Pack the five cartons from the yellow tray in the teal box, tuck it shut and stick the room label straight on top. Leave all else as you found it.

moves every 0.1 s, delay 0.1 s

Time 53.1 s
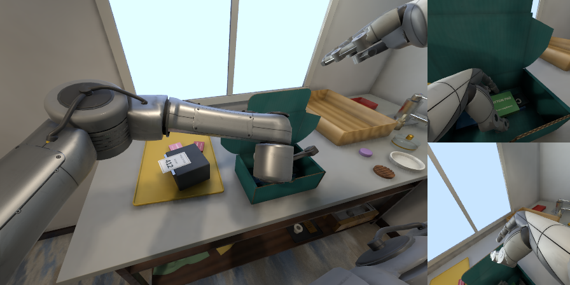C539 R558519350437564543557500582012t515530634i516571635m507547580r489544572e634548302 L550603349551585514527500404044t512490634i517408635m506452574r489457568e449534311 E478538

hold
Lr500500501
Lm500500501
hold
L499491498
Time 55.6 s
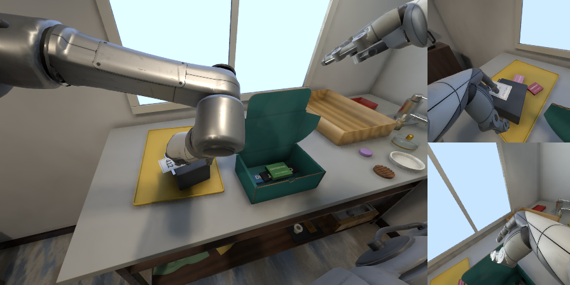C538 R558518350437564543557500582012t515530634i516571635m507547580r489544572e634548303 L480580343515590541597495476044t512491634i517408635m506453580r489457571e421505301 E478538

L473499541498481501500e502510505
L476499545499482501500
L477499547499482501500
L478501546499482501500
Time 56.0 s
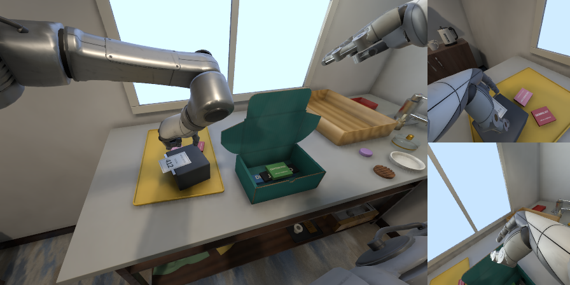C539 R558518350437564544557500582012t515530634i516571635m507547580r489544572e634548302 L469580362503592540600495504044t512491634i517408635m506453580r489457571e423510304 E478538

L480505544499482501500
L483513537499481501500
L487523528499481501500
L493529517500484501500
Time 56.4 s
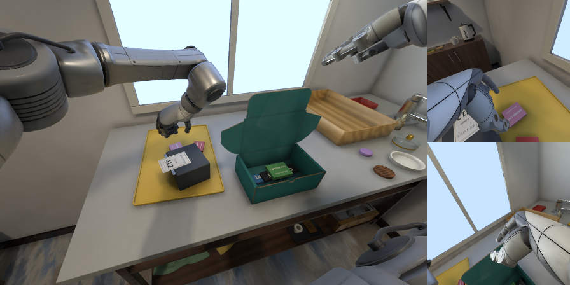C539 R558518350437564544557500582012t515530634i516571635m507547580r489544572e634548302 L461586378491593536595497532044t512491634i517408635m506453580r489457571e433521309 E478538

L497529507500488501500
L499521501500492501500
L500509499
hold
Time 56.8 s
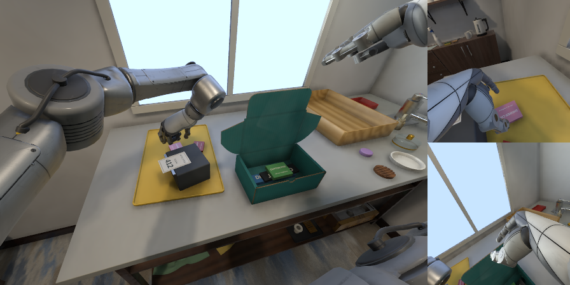C539 R558518350437564543557500582012t515530634i516571635m507547580r489544572e634548302 L460595380485593533590499544044t512491634i517408635m506453580r489457571e439529311 E478538

hold
hold
L498507502
L497515506t500496500i500505500m500500499
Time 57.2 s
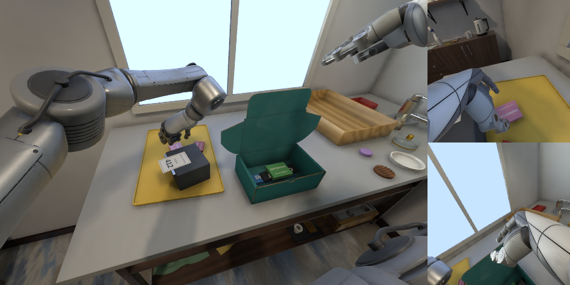C539 R558518350437564543557500582012t515530634i516571635m507547580r489544572e634548302 L460596381485593534590499544044t512491634i517408635m506453580r489457571e439530311 E478538

L496520508t500499500i500501500m500500501
L496520507501499500500t500499500i500502500m500500501
L496518506i500499500m500500501
L497516504
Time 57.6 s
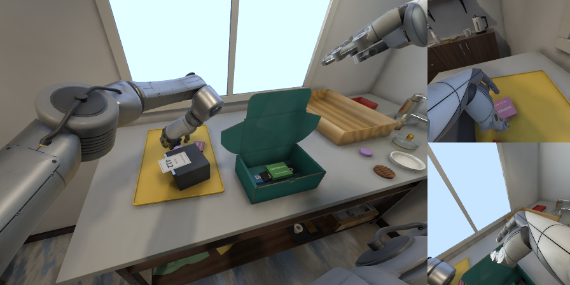C539 R558518350437564543557500582012t515530634i516571635m507547580r489544572e634548302 L459605385485593534589498545041t512489634i517411635m506453581r489457571e442537312 E478538

L498513502500500500500
L499509500
L499504499
hold
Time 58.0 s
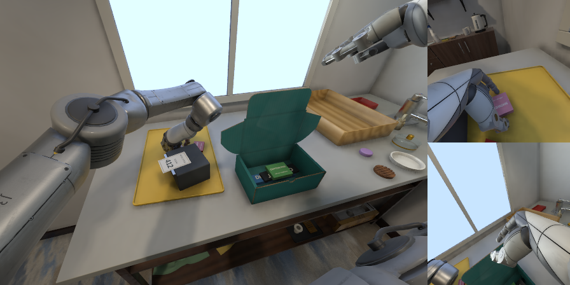C539 R558518350437564543557500582012t515530634i516571635m507547580r489544572e634548302 L458609386485593534589498545041t512489634i517410635m506453581r489457571e443540312 E478538

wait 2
L500501499i499499500
Lt500499501e500513501
Le497517501
Le496517500
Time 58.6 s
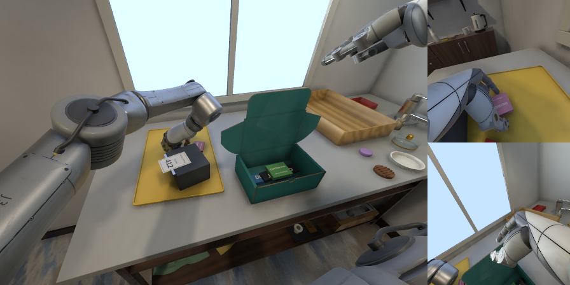C538 R558518350437564543557500582012t515530634i516571635m507547580r489544572e634548302 L458609386485593534589498545041t512488634i516410635m506453581r489457571e442543312 E478538

Lt500499500i501503500m500500499e498518501
Lt500494500i501508500m500500497r500500498e499516501
L499501498500500500500t500489499i501512499m500500496r500500497
Lt500489499i500510499r500500497
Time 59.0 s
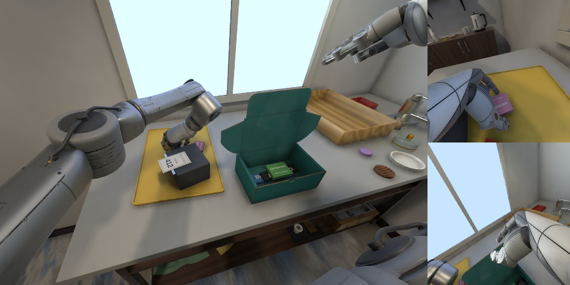C539 R558518350437564543557500582012t515530634i516571635m507547580r489544572e634548302 L459609386485593534590498545037t512487634i517414635m506453579r489457570e440548313 E478538

Lt501488499i501509499m500500497r500500497
L499501499500500500500t501489498i501508499m500500497r500500497
Lt501489499i501509499m500500497r500500497
Lt500489499i500510499m500500497r500499497
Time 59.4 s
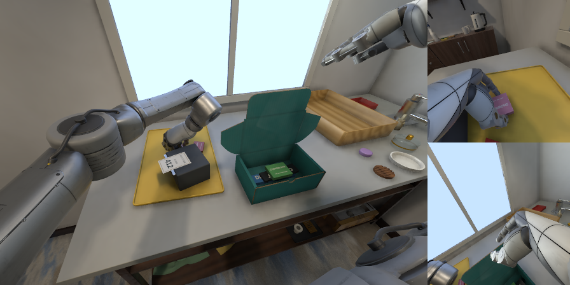C539 R558519350437564543557500582012t515530634i516571635m507547580r489544572e634548302 L458609386486593534590497545028t513481634i517420635m506453575r489457566e439548313 E478538

Lt500489499m500500497r500499497
L499497498t500489499m500500497r500499497
L499485498t501489498m500500497r500499497
L499471499501501500500t500489498m501500497
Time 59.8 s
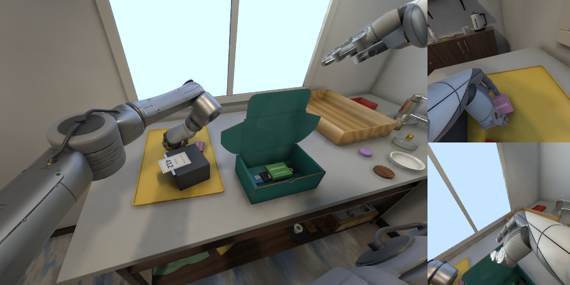C539 R558519350437564543557500582012t515530634i516571635m507547580r489544572e634548302 L458608386486593534590498544028t513481634i516420635m507453571r489455562e439547312 E478538

L499459498501504500500t500489498m500499498r500499499
L499453496500507500500t500490499m500499498r500498499
L501450493500512500500t500490499m500499499
L505455486500515500500t500490499
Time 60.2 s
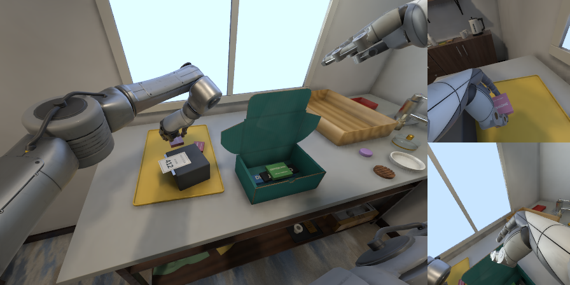C539 R558519350437564543557500582012t515530634i516571635m507547580r489544572e634548302 L459591385488593535593497537029t513481634i516420635m507452568r489454560e433535311 E478538

L511470472500517500500t500490498e473483495
L517484459500518500500t500490498
L520494452500517501500t499490498
L521498449499516501500t499490499
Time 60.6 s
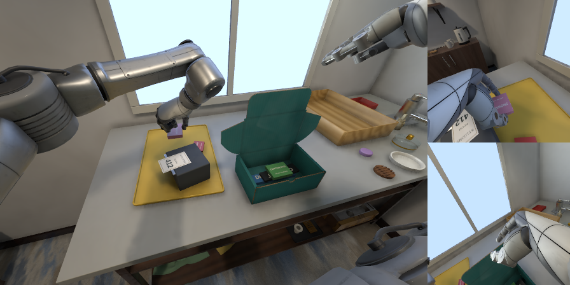C539 R558518350437564543557500582012t515530634i516571635m507547580r489544572e634548302 L465579372497592538599498512029t513481634i516420635m507452568r489453560e421528309 E478538

L522500449499516500500t499490499
L522501450499517500500t499490499
L524501451499518500500t499489498
L527500454499518500500t499489498
